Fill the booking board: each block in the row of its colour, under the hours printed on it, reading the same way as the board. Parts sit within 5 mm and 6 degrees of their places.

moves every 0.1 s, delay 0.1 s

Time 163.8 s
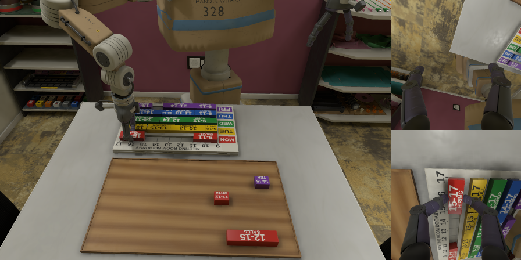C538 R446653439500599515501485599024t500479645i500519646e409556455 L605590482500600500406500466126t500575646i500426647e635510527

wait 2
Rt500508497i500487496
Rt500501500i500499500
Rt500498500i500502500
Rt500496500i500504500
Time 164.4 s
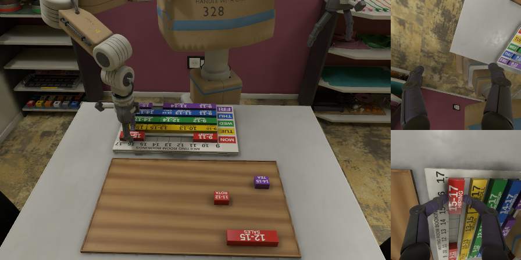C538 R446653439500599515501485599027t500478646i500521646e409557455 L605590482500600500406500466126t500575646i500426647e635510527

hold
hold
hold
hold
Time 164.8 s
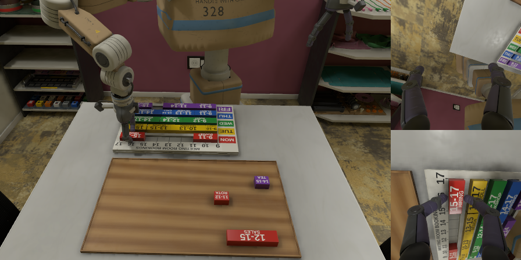C538 R446653439500599515501485599033t500474645i500524646e408557455 L605590482500600500406500466126t500575646i500426647e635510527

R501492501
R500482500
R500480500t500499500i500502500
R500486500
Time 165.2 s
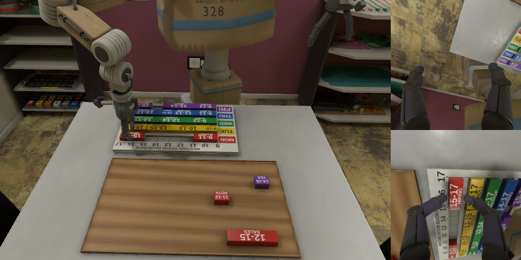C538 R446648438500599515501485599034t500474645i500524646e407555456 L605590482500600500406500466126t500575646i500426647e635510527

R501492500i500502500
Rt500499501
hold
Ri500501500
hold
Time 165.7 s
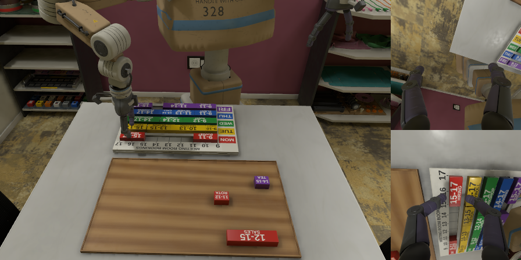C538 R446647438500599515501485599038t500473646i500527646e407554456 L605590482500600500406500466126t500575646i500426647e635510527

B500500503
B502500511
B504500523
B506500535
B507500546
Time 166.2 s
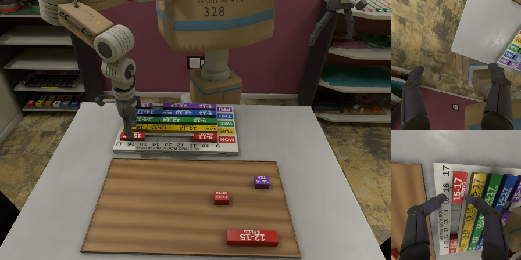C538 R451647434500599515496485599038t500473646i500527646e414554447 L608590485500600500408500461126t500575646i500426647e636510533

B509500556
B510501563
B511501570
B511501574
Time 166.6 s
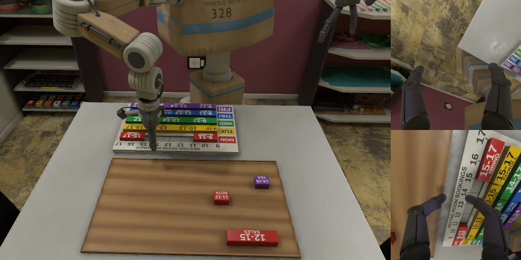C538 R473647419497599515479485597038t500473646i500527646e435554425 L618590498500600500416500446126t500575646i500426647e637510551

B512501575
B512501577
B512501575
B511501570
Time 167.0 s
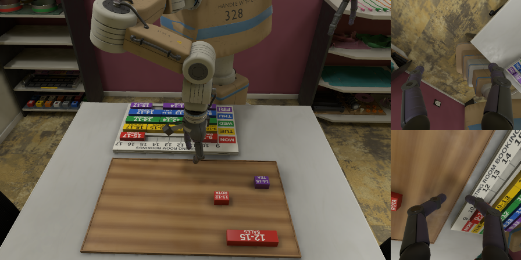C538 R504647408494599513458485589038t500473646i500527646e466554405 L628590517500600500431500428126t500575646i500426647e634510573

B510500564
B509500556
B507500546
B505500535
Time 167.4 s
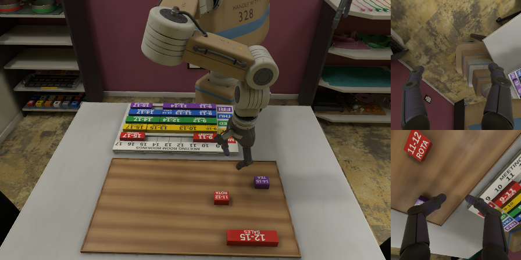C538 R531647403491599512442485580038t500473646i500527646e492554394 L632590533500600500445500416126t500575646i500426647e628510589

B504500522
B502500511
hold
hold
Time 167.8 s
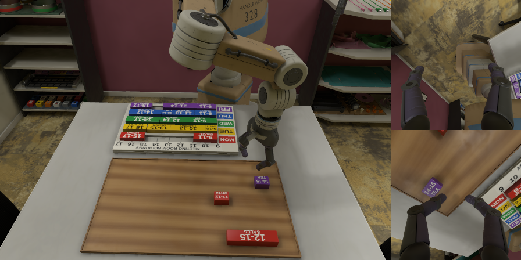C538 R539647403491599511437485576038t500473646i500527646e498554392 L633590539500600500450500413126t500575646i500426647e626510593

hold
hold
R498499491499504500500
R496499479498508499500
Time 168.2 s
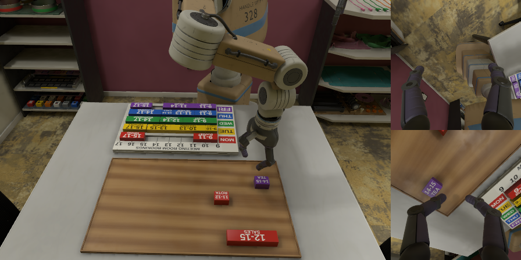C538 R539647401491599511439486578038t500473646i500527646e498554392 L633590539500600500450500413126t500575646i500426647e627510592

R494499468498512498500
R493498460497516498500
R493498453496519498500
R492498449495520499500
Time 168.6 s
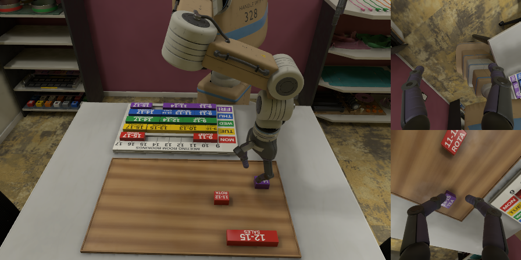C538 R537647387495599510455489588038t500473646i500527646e493555392 L632590538500600500450500413126t500575646i500426647e627510592

R492498448495520499500
R492498449495519499500
R493501452495518499500
R494504456495517500500
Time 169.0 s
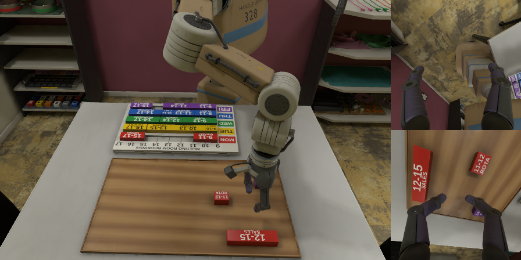C538 R534647361500600505486496599038t500473646i500527646e498556392 L632590538500600500450500413126t500575646i500426647e627510592

R495505465496514500500
R496505474496510500500
R498502487497505500500
hold
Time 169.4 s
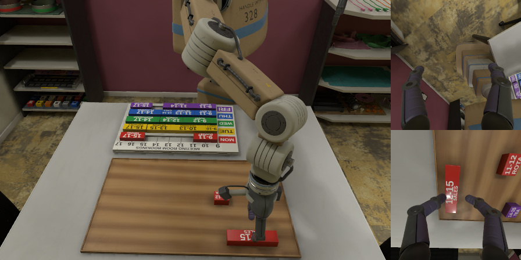C538 R532650349500600501501499600038t500473646i500527646e506559392 L633590538500600500450500413126t500575646i500426647e627510592

hold
hold
hold
R500498502
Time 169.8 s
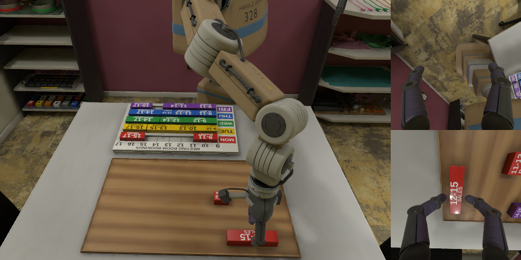C538 R532650349500600500502500600038t500473646i500527646e506559392 L633590538500600500450500413126t500575646i500426647e627510592

R501498502
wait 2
R500498502
hold
R500500502t500506500i500495501
R499508502500501501500i500490501
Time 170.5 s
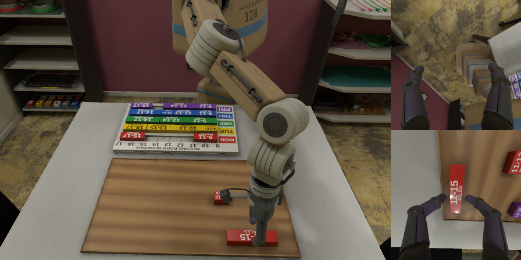C538 R533650349500600500502500600036t500474646i500526646e507559392 L633590538500600500450500413126t500575646i500426647e627510592

R499516502t500506500i500495500
R499512502500500500500t500506500i500494500
Rt500505499i500493498
Rt500508497i500488496
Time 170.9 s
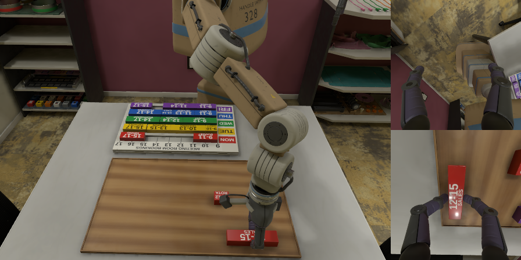C538 R533655349500600500502500600027t500478647i500522647e509562393 L633590538500600500450500413126t500575646i500426647e627510592

R499496502t500510496i500486495
R499487502i500485495
R499477503t500511496i500484494
R499476513501498500500i500482494
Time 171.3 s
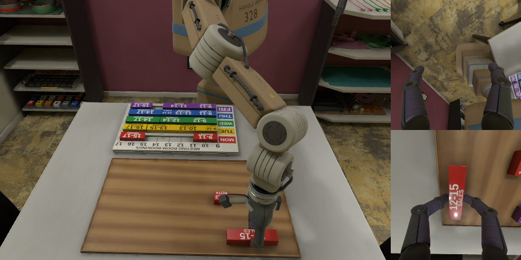C538 R533652349500600500502500600025t500479646i500521647e507559392 L633590538500600500450500413126t500575646i500426647e627510592

R498480525502495500500t500512496i500481493e477484498
R497486538502492500500t500513496i500480493e468487500
R497491549503490500500t500514495i500479492
R497494556504489500500t500515494i500478491
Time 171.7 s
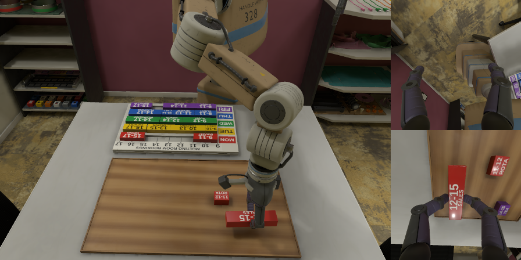C538 R532645361500600502493498600025t500479646i500521647e493554392 L632590538500600500450500413126t500575646i500426647e626510592

R496497560505488501500t500516494i500476490
R496498562505487501500
R496499562505487501500t500517494i500474489
R496499560505487501500t500518493i500473488
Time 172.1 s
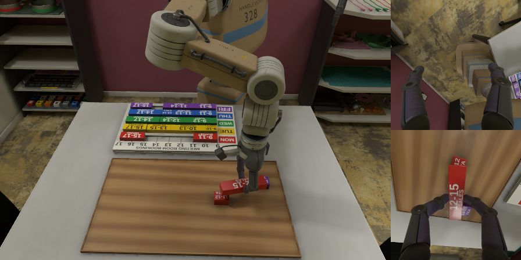C538 R530644386497600507475493597024t500480646i500520647e483555394 L633590538500600500450500413126t500575646i500426647e627510592

R496499560505487501500
R496501559505488501500
R496503552504490502500
R497502544504491502500e516498496
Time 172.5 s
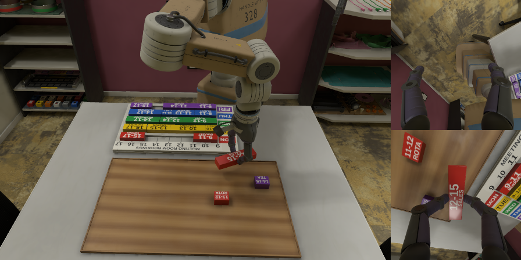C538 R527645411494599511458488590024t500480646i500520647e485556393 L632590538500600500450500413126t500575646i500426647e627510592

R498500531503493501500
R499498518
R499498507
hold
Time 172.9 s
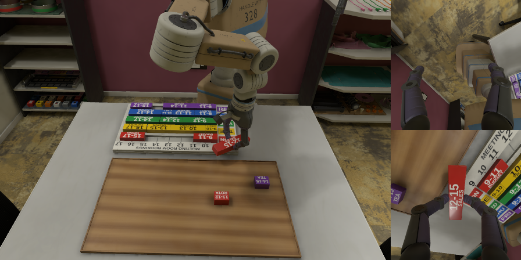C538 R527645422492599513451485586024t500480646i500520647e488555393 L633590538500600500450500413126t500575646i500426647e626510592

R500499501501500500500
R500499501
hold
hold
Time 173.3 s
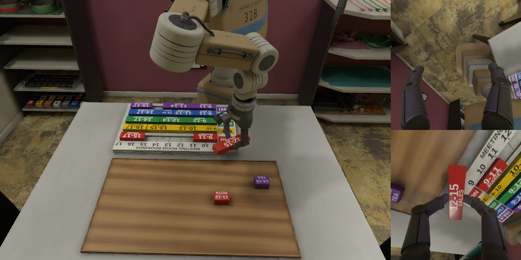C538 R527645422492599514451484586024t500480646i500520647e488555393 L633590538500600500450500413126t500575646i500426647e626510592

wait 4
B500500497
B500500487
B500500473
R499499500 B500500459
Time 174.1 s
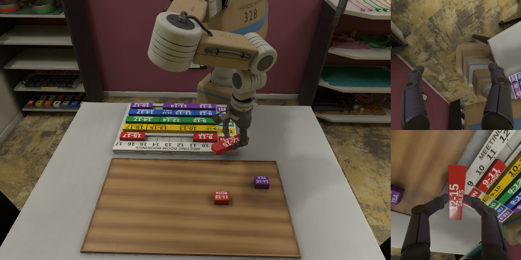C538 R524645422492599514454484587024t500480646i500520647e483556394 L633590536500600500448500415126t500575646i500426647e629510588

B500500448
B500501438
B500501432
B500500428
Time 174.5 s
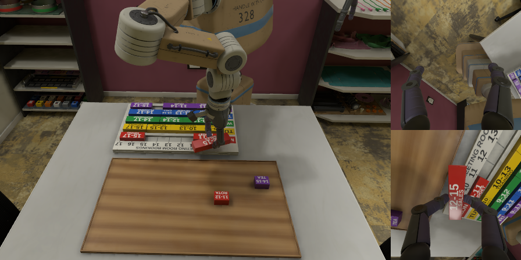C538 R503645425495599515471484594024t500480646i500520647e459556405 L632590516500600500432500426126t500575646i500426647e638510570

B500500427
B500500429
B500500435
B500500442
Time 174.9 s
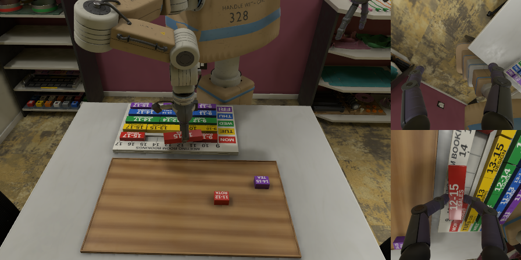C538 R482645433498599516492484598024t500480646i500520647e435556423 L627590494500600500418500443126t500575646i500426647e644510545

B500500453
B500500467
B500500481
hold
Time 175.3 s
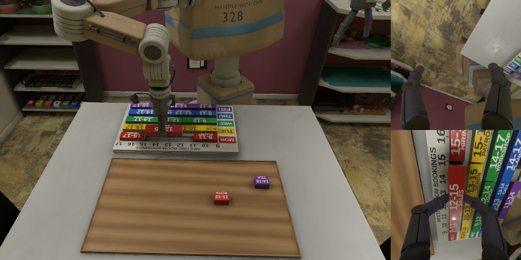C538 R472645438500599516503484599024t500480646i500520647e424556434 L623590484500600500412500452126t500575646i500426647e645510533

hold
hold
hold
R501501500
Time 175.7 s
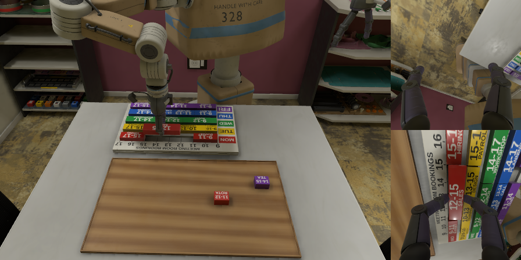C538 R472645438500599516503484599024t500480646i500520647e424556434 L623590484500600500412500452126t500575646i500426647e645510533

R502505499501499500500
R502506500
R501506501
R500509501
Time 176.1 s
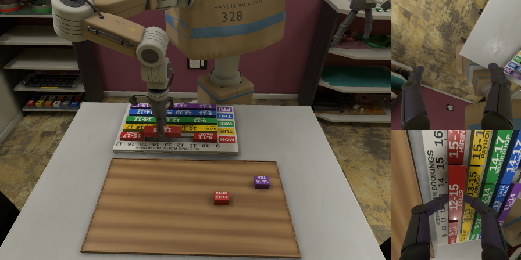C538 R472648438500598517502483598024t500480646i500520647e425557432 L623590484500600500412500452126t500575646i500426647e645510533

R499511501
R499508500
R499503499
R498502501
